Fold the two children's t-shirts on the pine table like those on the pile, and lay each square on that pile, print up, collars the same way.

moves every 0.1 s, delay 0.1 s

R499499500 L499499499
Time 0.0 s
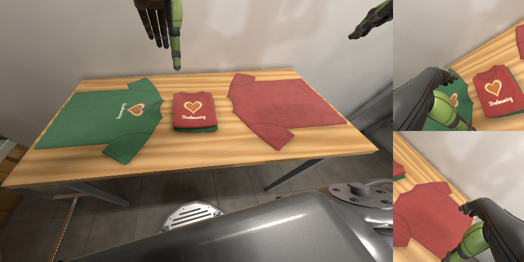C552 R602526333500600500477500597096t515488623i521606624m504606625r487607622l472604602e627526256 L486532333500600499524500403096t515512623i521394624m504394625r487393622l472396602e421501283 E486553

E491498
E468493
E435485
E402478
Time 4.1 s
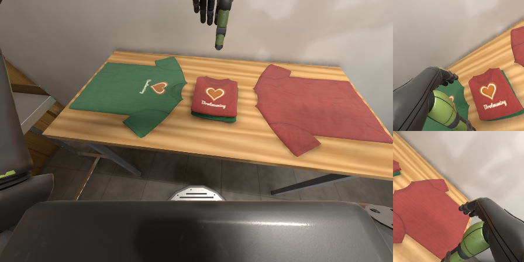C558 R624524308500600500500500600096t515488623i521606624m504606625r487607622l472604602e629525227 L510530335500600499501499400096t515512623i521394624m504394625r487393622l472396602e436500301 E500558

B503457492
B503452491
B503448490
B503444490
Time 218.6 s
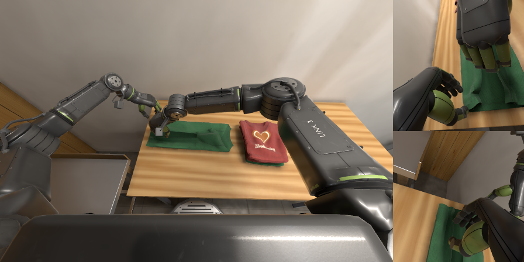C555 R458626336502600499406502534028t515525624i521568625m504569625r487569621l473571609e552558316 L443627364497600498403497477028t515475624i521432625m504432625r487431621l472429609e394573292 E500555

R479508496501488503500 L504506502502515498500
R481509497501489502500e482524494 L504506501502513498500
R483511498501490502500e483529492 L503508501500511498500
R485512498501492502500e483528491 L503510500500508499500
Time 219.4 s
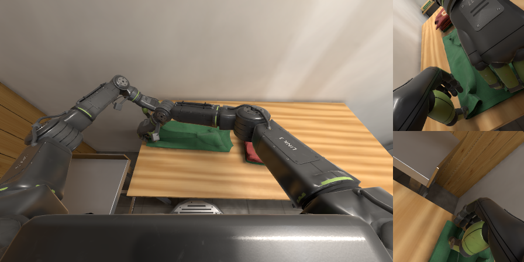C555 R444636335498600500400498509028t515525624i521568625m504569625r487569621l473571609e540575310 L445634365502600500400502505028t515475624i521432625m504432625r487431621l472429609e403576298 E500555

R498502499501499500500 L502502498500502500500
hold
hold
L501498499
hold
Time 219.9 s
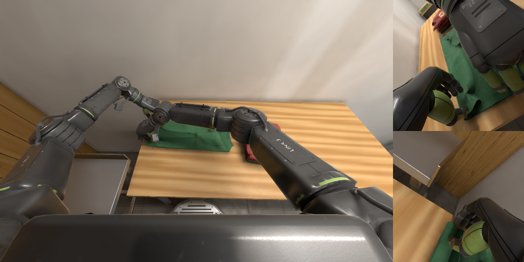C555 R443637335498600500400498507028t515525624i521568625m504569625r487569621l473571609e538576309 L445635365502600500400502507028t515475624i521432625m504432625r487431621l472429609e404577299 E500555

R501500499 L501501499
R501502499 L501503500
R501504499 L501506500
R501505499 L501507500
R501505499 L501508500
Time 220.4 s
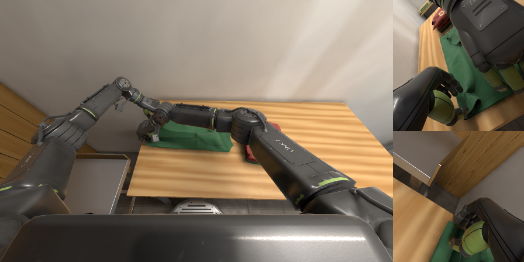C555 R443638335498600501400498507028t515525624i521568625m504569625r487569621l473571609e538577309 L445637365502600500400502507028t515475624i521432625m504432625r487431621l472429609e405577299 E500555

R501506499500499501500 L501508500
R501506500 L501508500
R501505500 L502507500
R501504499 L501506500
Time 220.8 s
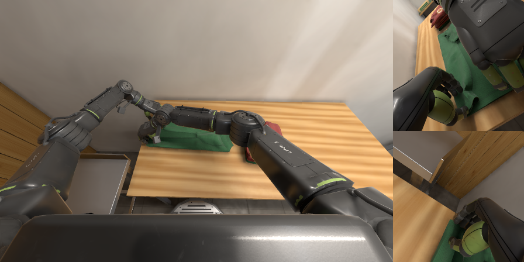C555 R443642335497600500400497507028t515525624i521568625m504569625r487569621l473571609e537580308 L445642366502600500400502507028t515475624i521432625m504432625r487431621l472429609e408579300 E500555

R501503499 L501504500501500500500
hold
hold
hold
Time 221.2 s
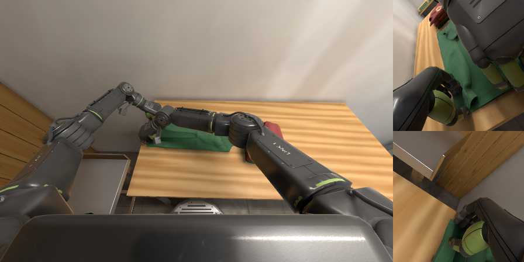C555 R443643335497600500400497506028t515526624i521568625m504569625r487569621l473571609e537580308 L445644367502600500400502507028t515475624i521432625m504432625r487431621l472429609e409580300 E500555

R501500499 L501500499
L501501499
R501501499t500499501 L501502498
R501501499 L501502498
R501501499i500501500
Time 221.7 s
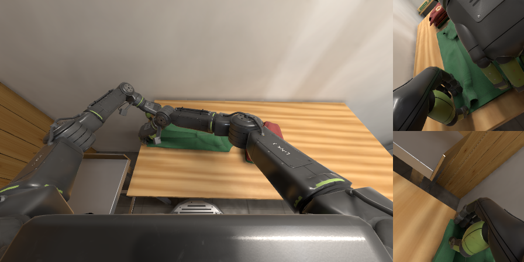C555 R443643336497600500400497506028t515526624i521568625m504569625r487569621l473571609e536580307 L445644367502600500400502507028t515475624i521432625m504432625r487431621l472429609e409580300 E500555

R502502499 L501502499
Li501500500
hold
Rm500499501
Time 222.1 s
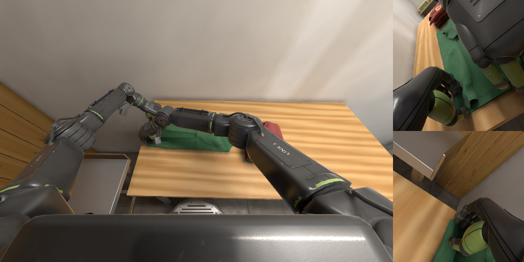C555 R443643336497600500400497506028t515526625i521568625m504569625r487569621l473571609e536581308 L445644367502600501400502507028t515475624i521432625m504432625r487431621l472429609e409580301 E500555

Rt501498500 Lt500499501m500500501
L501502498
Li500499500
hold
Rt500502500i500499500m500496500r500498500l500498500 Lt499495500i499501501m500503500r500502500l500503500
Rt500505500i500495500m500494499r500495500l500495500 Lt500492499i500504500m500506499r500505500l500505500
R503502499m500494499 L502503498i500505500l500505500
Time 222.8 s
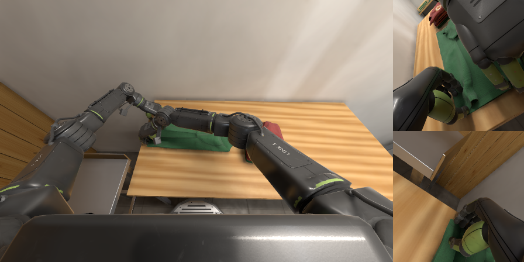C555 R443643336497600501400497506026t515526624i521567625m504566626r488568621l473569609e536581308 L445644367502600501400502507026t515474625i521432626m504433626r487432621l472431609e409580301 E500555

R504502499t500505500i500495500m500494500r500495500l500495500 L503502498t500493500i500506500m500506500r500505500l500506500
R505502498t500505500i500495500m500495500r500495500l500494500 L504502498t500495500i500505500m500505500r500505500l501506500
R505502498t500505500i500495500m500495500r500495500l500494500 L504502498t500495500i500506500m500505500r500505500l501506500
R505503499t500505500i500495500m500495500r500495500l500494500 Lt500493500i500507500m500506500r500505500l500506500
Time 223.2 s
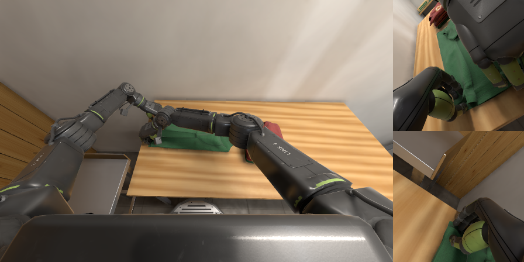C555 R444643336497600500400497507014t515531625i521561625m504559625r487561622l472562610e538581308 L446644367502600501400502507013t515468625i521439626m504440625r487439621l472438609e410580301 E500555

R504502499t500506500i500495500m500495500r500495500l500494500 L503503497t500493499i500507499m500505500r500505500l500506500
R504502499t500506500i500494500m500495500r500495500l500494500 L504503497t500497499i500508499m500506500r500505500l500506500
R505503499t500507500i500494500m500494500r500495500l500494500 L503502498t501498499i500507499m500506499r500505500l500506500
R505503499t500508499i500493499m500494499r500495500l500494500 L503502498i500506499m500506499r500505500l500506500
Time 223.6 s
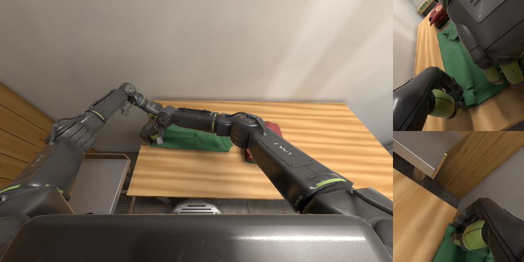C555 R445643336497600501400497506006t515535625i521556626m504555626r487556622l472555610e538581308 L447644367502600501400502507005t514465625i521444626m504445626r487445622l472445610e410581301 E500555

R506503499t500504499i500492498m500496499r500495500 L503502498i500506499m500506499r500505500
R506503499t500508498i500495499r500494500 L503503497i500506499m500506500r500505500
R505503499t502520493i499490496m501494497 Lt501488497i499504498m501503499
Rt503531487i498485493m501491495 L501503498t503475492i498510496m501505497
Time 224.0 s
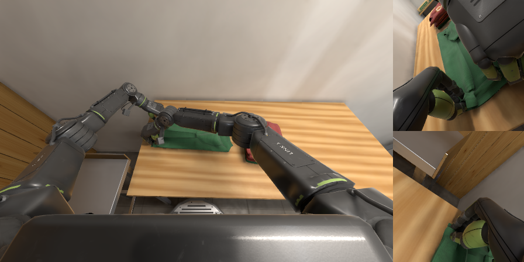C555 R446643336497600501400497506003t515536626i522554627m503553626r487549622l472550610e540581308 L448644367502600501400502507002t514468626i522450625m503451626r487452622l472451610e410581301 E500555

Rt504536484i498481492m501490495 Lt504466486i498515493m501507495
L501502498t504466485i498517493m501509495
R503502499i499480491
Rm502489495 Li499517492
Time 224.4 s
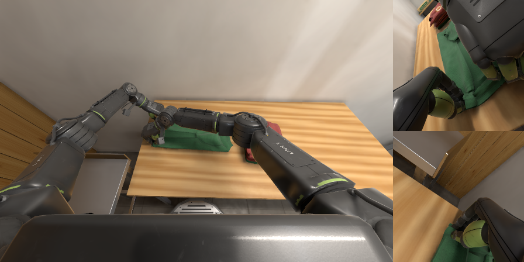C555 R446643336497600501400497506000t514538625i519554627m503553626r487549623l472549610e540581309 L449644367502600501400502507000t514464625i521450625m505450626r487453622l472451610e410581301 E500555

L500503498t504466485m500510495
hold
R502503497 Lt504467485
Ri495481492
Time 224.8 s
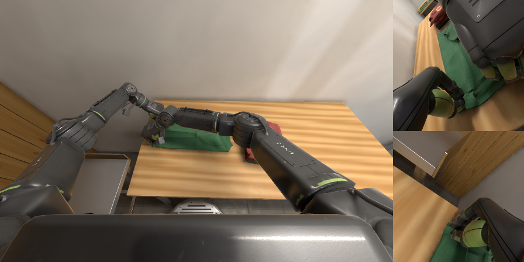C555 R446643336497600501400497507000t517538626i524553626m505553626r487549623l472549610e540581308 L449644367502600501400502507000t515463625i522449626m505450626r487453622l472451610e410581301 E500555

hold
hold
hold
R503499498499500500500 L501500498
R504495498 L502496497499500501500
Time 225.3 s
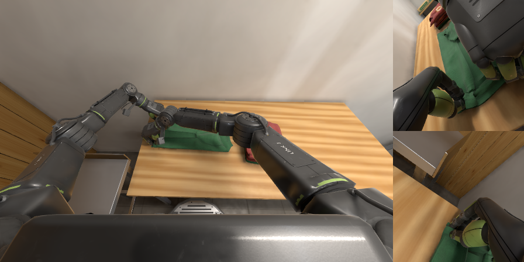C555 R446643336497600501400497507000t517538626i525553626m505553626r487549623l472549610e540581308 L449644367502600501400502507000t515463625i522449626m505450626r487453622l472451610e410581301 E500555

R505489498499501501500 L504490497500500503500
R507483498499501502500 L506484498500500504500
R508478498500500503500 L508479498500500505500
R510476498500500503500 L510477498500500505500
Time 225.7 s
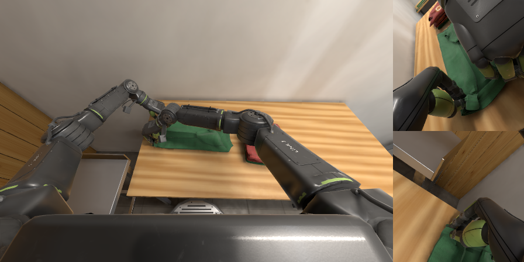C555 R449638335495600499400495507000t517538626i525552626m505553627r487548622l472549610e544579309 L450640366498600500400498507000t515462625i522449626m505450626r487453622l472451610e409579300 E500555

R511476498500500502500 L511476498500500505500
R512477498500500502500 L511477498500500505500
R513478498500500503500 L512477498500500505500
R514479499500500504500e519491503 L514478498500500505500
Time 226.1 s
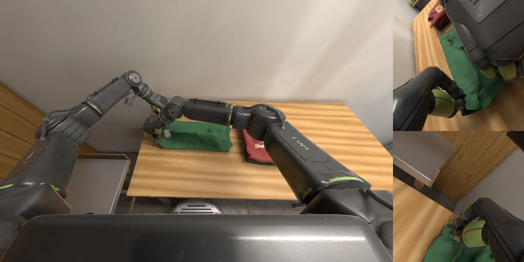C555 R453628335491600500401491507000t517538626i525552626m505553627r487547622l472549610e551576311 L454630366490600500401490507000t515462625i522449626m505450626r487453622l472451610e408575302 E500555

R515480498500500504500e519493502 L516479498500500505500
R516481498500500503500e519494501 L517480498501500505500
R517483498500500503500 L518482497501500505500
R517484498500500503500 L518483497501500505500
